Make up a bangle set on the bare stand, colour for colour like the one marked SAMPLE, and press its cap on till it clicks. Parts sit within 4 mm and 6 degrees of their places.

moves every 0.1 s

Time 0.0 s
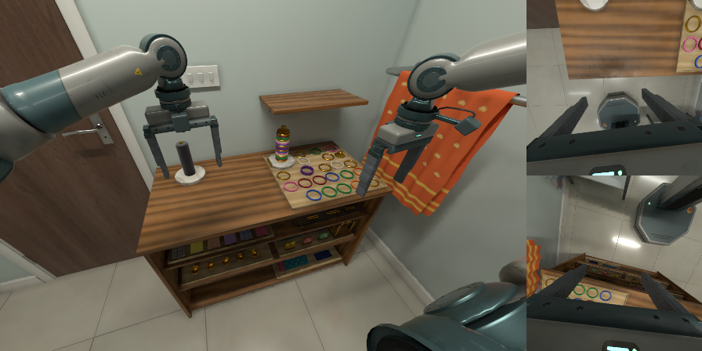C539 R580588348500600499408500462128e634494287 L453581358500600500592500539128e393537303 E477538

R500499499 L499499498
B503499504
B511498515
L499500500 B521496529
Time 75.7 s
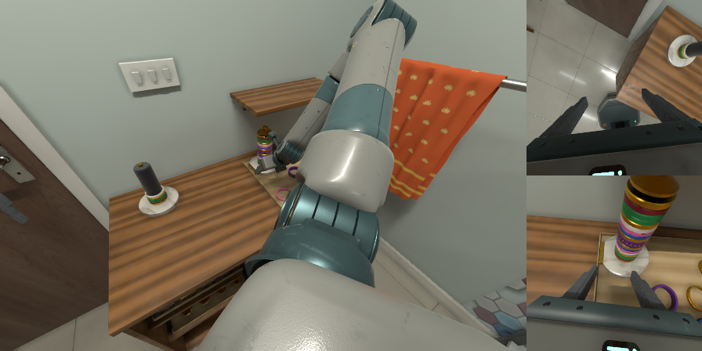C542 R508640420474577559591500540079e563514374 L378580291500600500540500591128e372536209 E434541

R564498526500509500500
R562498530500510500500
R559499535500510499500
R556499539500510499500
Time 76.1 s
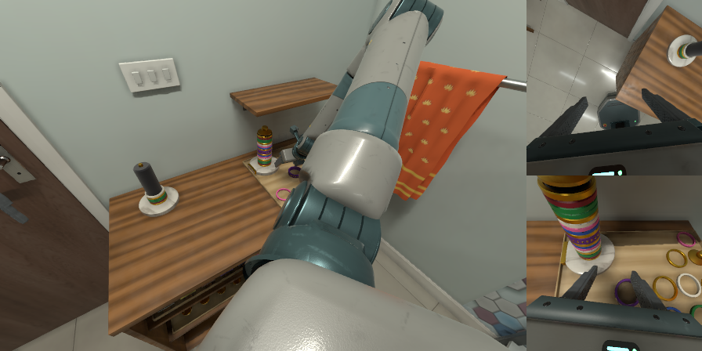C542 R530640431480577561595501530079e570511369 L378580291500600500540500591128e372536209 E434541

R552499542500509499500
R550499545500509499500
R547499549501509500500
R544500551501509500500
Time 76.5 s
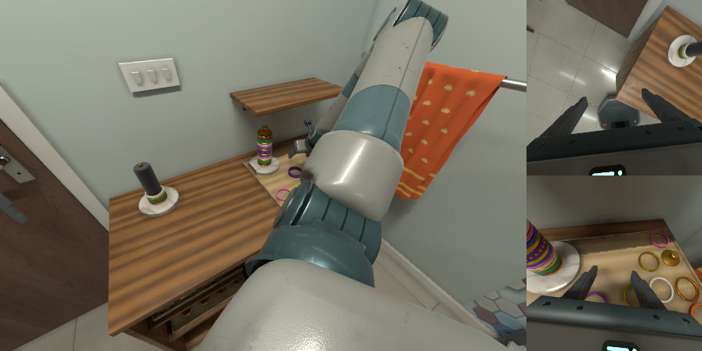C542 R547641448487577563598501519079e574513368 L378580291500600500540500591128e372536209 E434541

R540500554501509500500
R537500555500509499500
R534500557500509499500
R531500558501508499500
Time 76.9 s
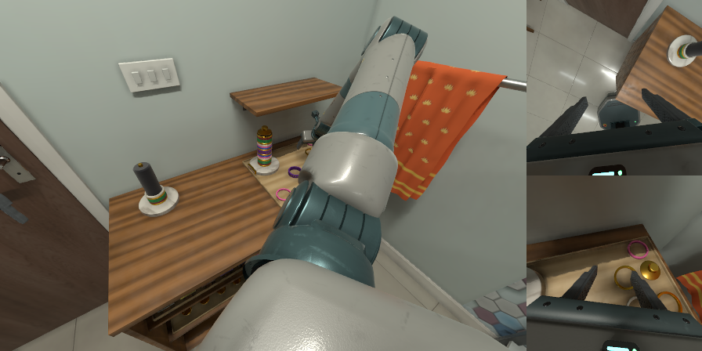C542 R560641468494577563600500509079e571520373 L377580291500600500540500591128e372536209 E434541

R530500559501508500500
R530500559501508500500
R527501553501507500500
R523503545501506499500
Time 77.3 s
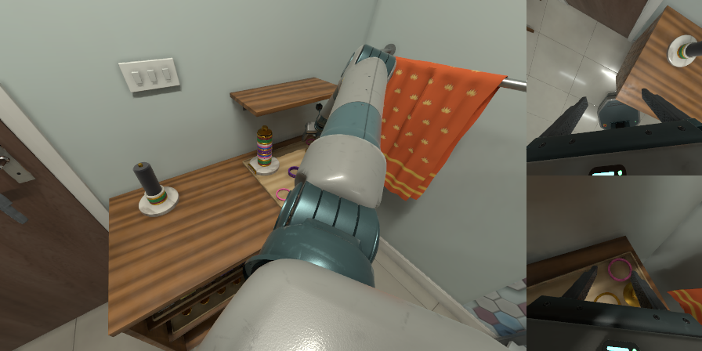C542 R570642489499577564600501500079e565533380 L378580291500600500540500591128e372536209 E434541

R515503529501504499500
R508501514
R503499503
hold
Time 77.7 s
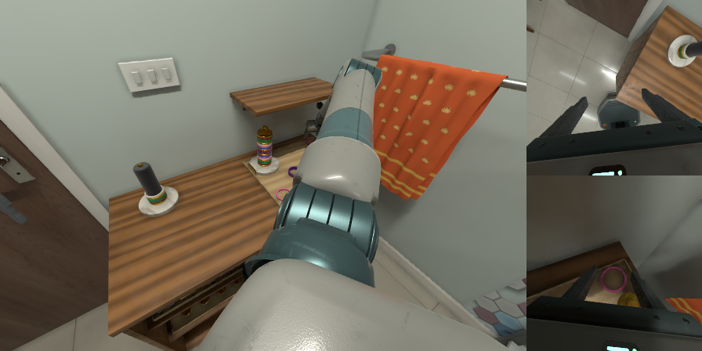C542 R573643494502577564600500497079e562540383 L378580291500600500540500591128e372536209 E434541

hold
R501507499
R502514500
R502517500
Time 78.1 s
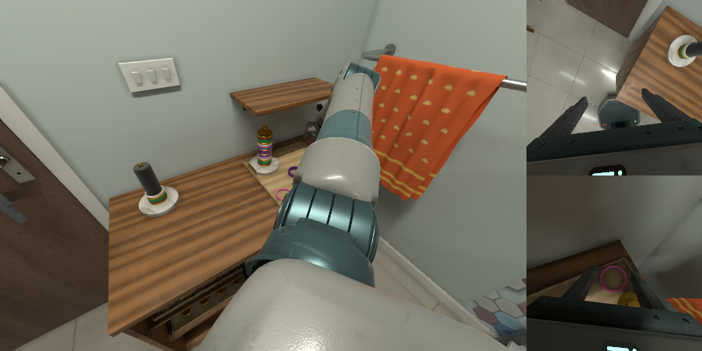C542 R574647495502577564600500497079e562542384 L378580291500600500540500591128e372536209 E434541

R502514500
R501507499
hold
hold
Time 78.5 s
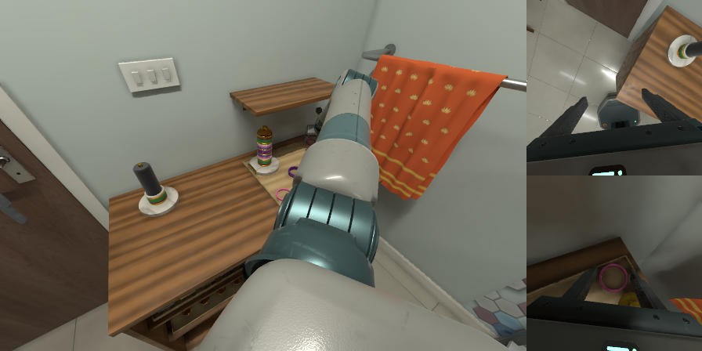C542 R574650495502577564600500497079e562546384 L378580291500600500540500591128e372536209 E434541

R501498498500500500482
hold
hold
hold
R500496497500500500492
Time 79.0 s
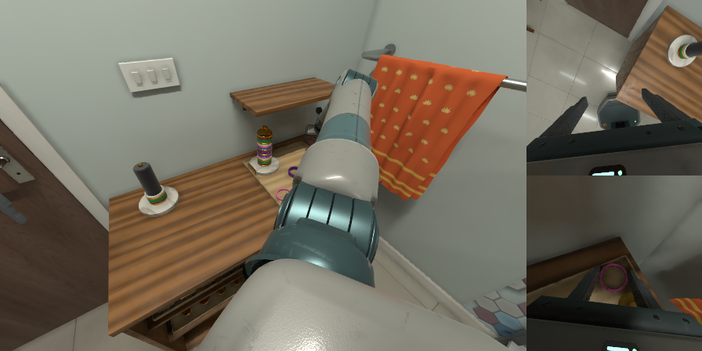C542 R574650495502577564600500497067e562546384 L378580291500600500540500591128e372536209 E434541

R499485495
R497473490500499500500
R491473473500497501500
R484482455500494501500
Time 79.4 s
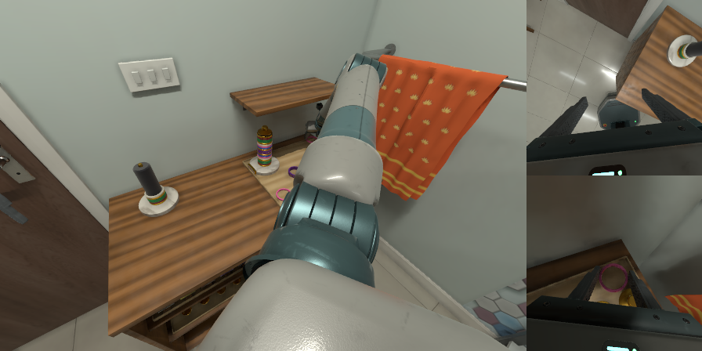C542 R572642489501577564600500499067e563537382 L378580291500600500540500591128e372536209 E434541

R480492442500493501500
R478497437500492500500
R476498436499492500500
R474498436499491500504e523476477
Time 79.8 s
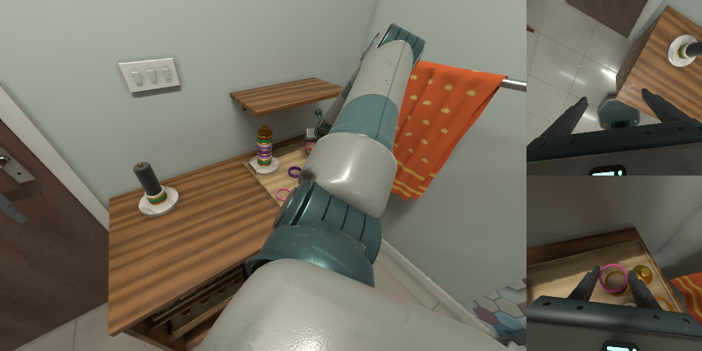C542 R563641468495576564600500508067e572523374 L377580291500600500540500591128e372536209 E434541

R471496437499491500500
R469495438499491501500
R466493440500491501500
R462491443500490501500
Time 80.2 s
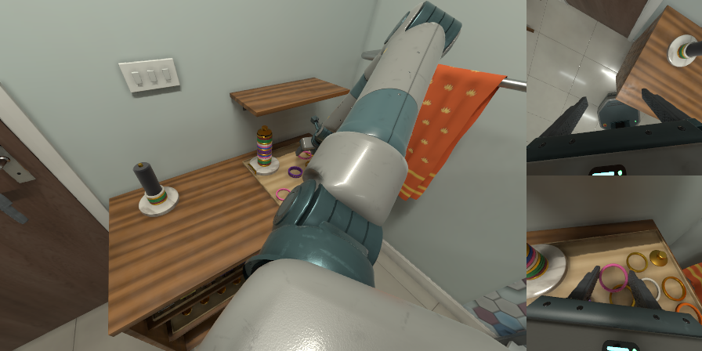C542 R552639447488576564598500519067e579515366 L377580291500600500540500591128e372536209 E434541

R459489447500490500500
R455486450499489500500
R451484454499489500500
R448482458499489500500
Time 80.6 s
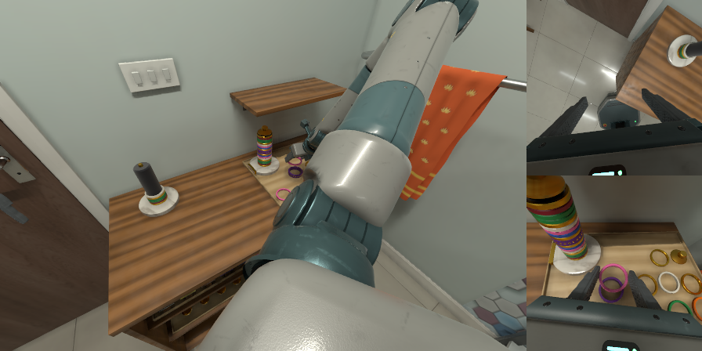C542 R535635430480577561595500531067e578507362 L377580291500600500540500591128e372536209 E434541

R445480464500490501500
R443477469500490501500
R441476475500490501500e480485503
R440474479500490500500e477485503
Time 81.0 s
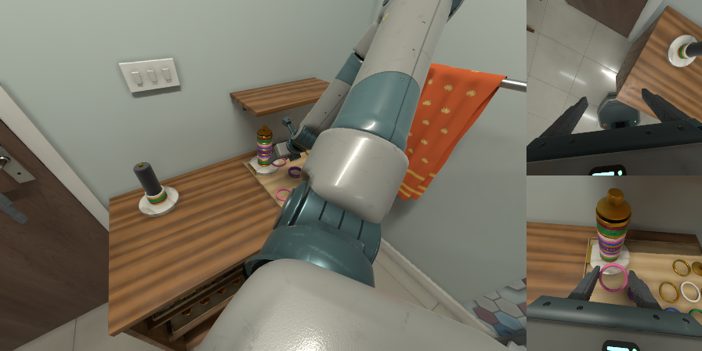C542 R515627419473577558591500542067e570501363 L378580291500600500540500591128e372536210 E434541

R439473483500490500500e472484504
R438473485500490501500e466482505
R438474486500491501500e462482505
R438475485500491501500
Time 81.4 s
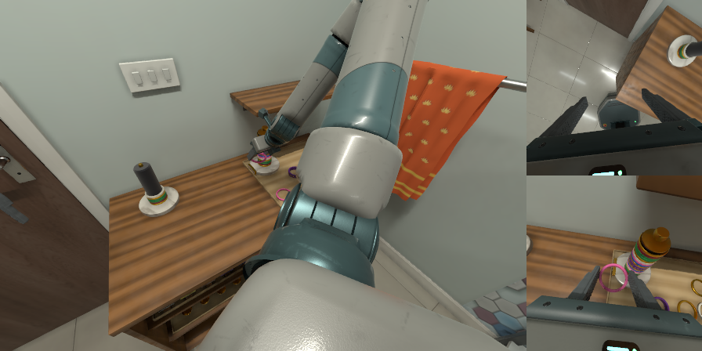C542 R493618415467577555585500552067e559494364 L378580291500600500540500591128e372536209 E434541

R438476484500492501500
R438476483500492501500
R437478482500492501500
R437479481500492501500
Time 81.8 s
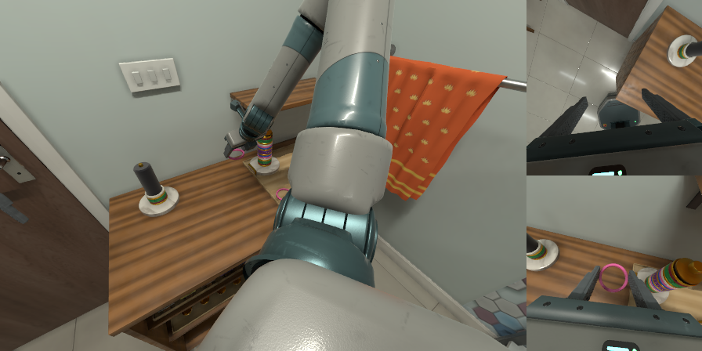C542 R470610409462577551580500560067e543487364 L378580291500600500540500591128e372536210 E434541

R437481481500493501500e454488499
R438482480500493501500e462495501
R438483479500493501500e470502505
R438483478500493501500e474507508
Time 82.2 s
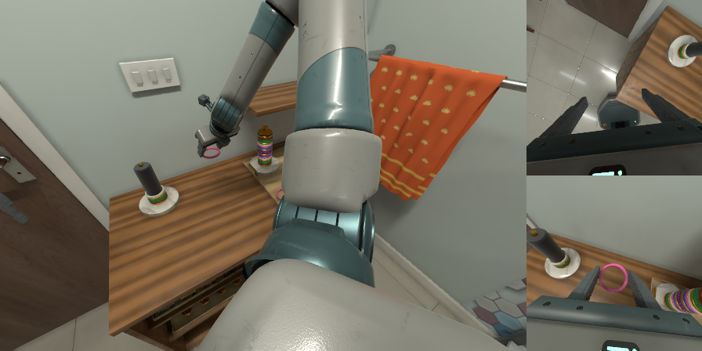C542 R448604403458577548575500566067e528483364 L378580291500600500540500591128e373536210 E434541

R438484477500494501500e474511511
R438485476500494501500e473514513
R438487475500494501500e472518515
R438487475500494501500e470521516
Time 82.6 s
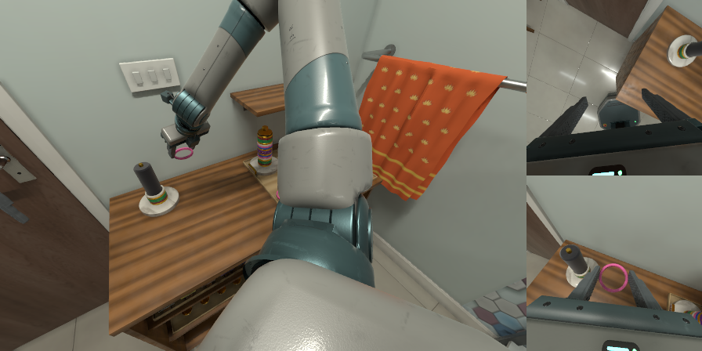C542 R425600395455577545570500571067e518487367 L378580291500600500540500591128e373536210 E434541

R439488475500495501500e468523516
R439488475500495501500e466525515
R441491475500495501500e465529516
R445495477500495501500e465533516
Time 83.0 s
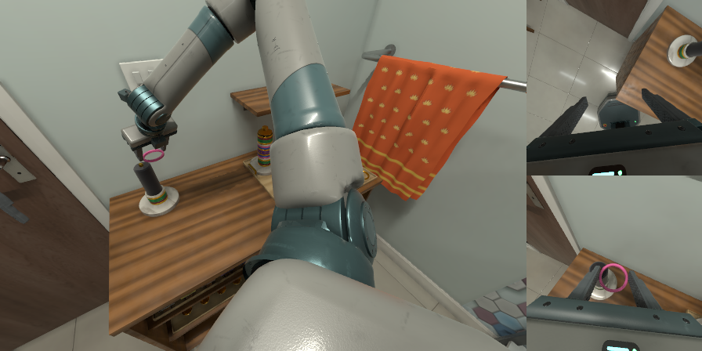C542 R404597386452577542566500575067e506494372 L378580291500600500540500591128e373536210 E434541

R460505483e471534516
R476514490500498501500e478529513
R490513495500499501504
hold
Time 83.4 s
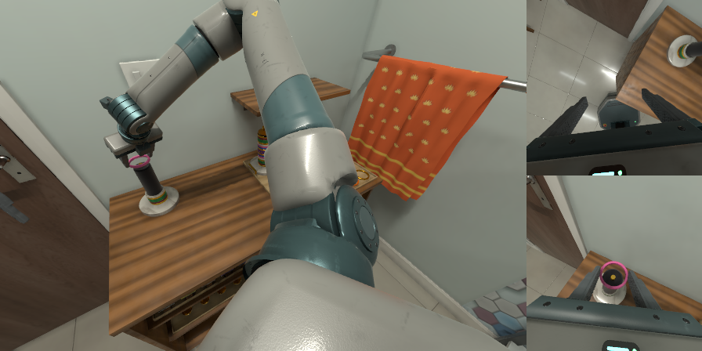C542 R395601383451577541564500576065e498504376 L378580291500600500540500591128e373536209 E434541

hold
hold
R500499499
hold
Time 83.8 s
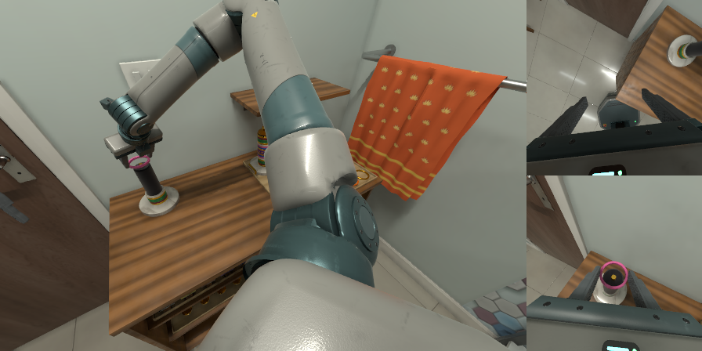C542 R395601383451577541564500577065e498504376 L378580291500600500540500591128e373536210 E434541

hold
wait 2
R502500498
R503503497
R504507497
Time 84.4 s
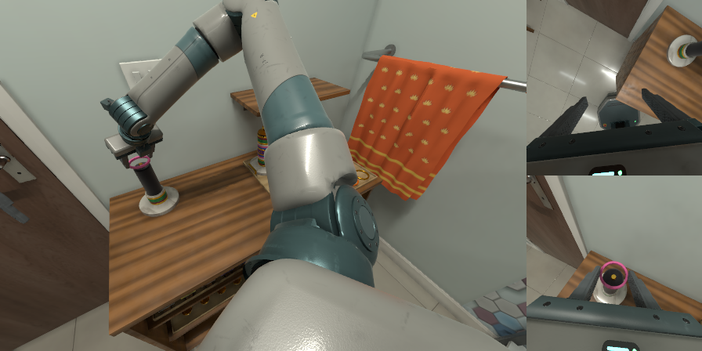C542 R395601383451577541564500577065e498504376 L378580291500600500540500591128e373536210 E434541

R503510497
R502516498
R501523498
R500538498e484527509
